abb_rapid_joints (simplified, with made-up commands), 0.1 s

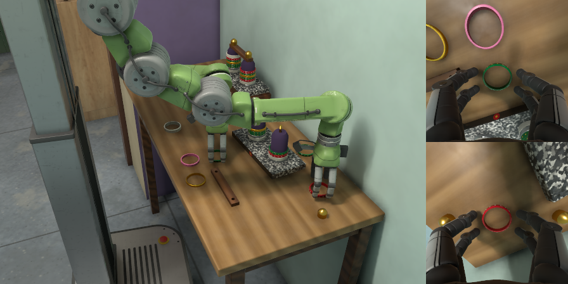R joints 10 23 24 45 144 111 64, 590 -289 826, 0 0 -100, 35 94 0, 67, tips 19 -42 146, 18 41 147, -18 41 147, -18 -41 147. L joints -45 -12 33 81 134 128 76, 340 -64 825, 0 0 -100, 24 97 0, 66, tips 18 41 146, 18 -41 147, -18 -41 146, -18 41 147. Torso joints 769. Base. Camera 108 -1111 1617, 17 80 -58, 98 -22 -2
T_ROB_R: MoveAbsJ [10.0,22.5,23.5,45.2,143.9,111.0,64.3], v10, fine, tool0;
T_ROB_R: g_MoveTo 67.1;
T_ROB_R: Set_thumb [18.5,-41.9,146.5];
T_ROB_R: Set_index [18.4,41.3,146.6];
T_ROB_R: Set_middle [-18.4,41.5,146.8];
T_ROB_R: Set_ring [-18.4,-41.3,146.6];
T_ROB_L: MoveAbsJ [-45.2,-11.8,33.4,80.7,134.3,128.0,75.8], v10, fine, tool0;
T_ROB_L: g_MoveTo 66.0;
T_ROB_L: Set_thumb [18.2,41.1,146.4];
T_ROB_L: Set_index [18.4,-40.8,146.7];
T_ROB_L: Set_middle [-18.4,-41.0,146.5];
T_ROB_L: Set_ring [-18.4,41.2,146.8];
Set_torso [768.7];
Set_base [0.0,0.0,0.0];

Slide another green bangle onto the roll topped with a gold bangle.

T_ROB_R: MoveAbsJ [9.9,23.1,22.1,44.6,144.8,109.2,65.3], v60, fine, tool0;
T_ROB_R: g_MoveTo 50.3;
T_ROB_R: Set_thumb [18.5,-31.7,146.5];
T_ROB_R: Set_index [18.4,31.1,146.7];
T_ROB_R: Set_middle [-18.4,31.3,146.8];
T_ROB_R: Set_ring [-18.4,-31.2,146.6];
T_ROB_L: MoveAbsJ [-45.1,-11.3,31.9,80.3,135.6,125.9,77.1], v80, fine, tool0;
T_ROB_L: g_MoveTo 49.2;
T_ROB_L: Set_thumb [18.2,30.9,146.4];
T_ROB_L: Set_index [18.4,-30.7,146.7];
T_ROB_L: Set_middle [-18.4,-30.8,146.5];
T_ROB_L: Set_ring [-18.4,31.0,146.8];
Set_base [0.0,0.2,0.0];
